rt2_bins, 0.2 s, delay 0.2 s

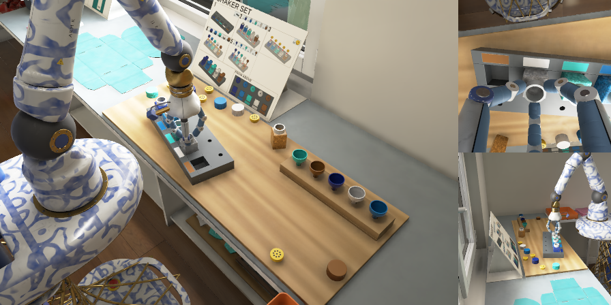R 397 27 94, 0 0 -100, 60 80 0, 30, tips 0 -22 146, 20 11 146, -21 12 146. Base. Camera -40 -661 798, 47 55 -69, 75 -66 -2

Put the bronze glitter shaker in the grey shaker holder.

0 154 112 135 128 128 124 173 128 124 128 131 130 128 126 129 128 128 128 128
